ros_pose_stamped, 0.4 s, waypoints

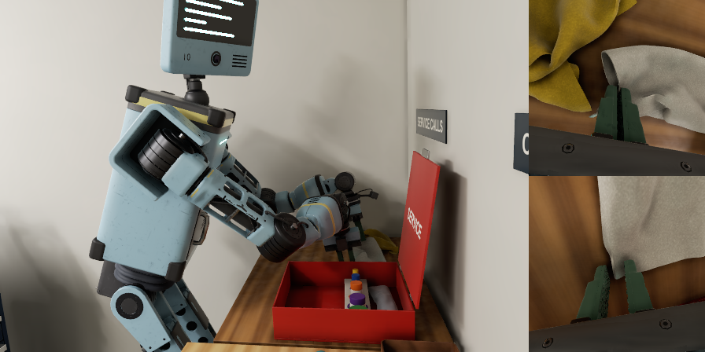R 499 45 785, 19 -2 -98, 97 -17 19, 18. L 583 234 821, 22 -17 -96, -18 -98 13, 3. Base. Camera 285 -1179 1285, -2 99 -16, 100 1 -6
right_pose: {position: {x: 0.4994, y: 0.0454, z: 0.7852}, orientation: {x: 0.762, y: 0.641, z: 0.068, w: 0.068}}
right_gripper: {position: 0.0184}
left_pose: {position: {x: 0.5827, y: 0.2344, z: 0.8205}, orientation: {x: 0.987, y: -0.080, z: 0.120, w: 0.078}}
left_gripper: {position: 0.0028}
base: {forward: 0.0000, left: 0.0000, turn_left: 0.000}

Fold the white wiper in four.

right_pose: {position: {x: 0.4789, y: 0.0456, z: 0.7923}, orientation: {x: 0.762, y: 0.640, z: 0.073, w: 0.069}}
right_gripper: {position: 0.0258}
left_gripper: {position: 0.0057}
base: {forward: 0.0000, left: -0.0001, turn_left: 0.000}
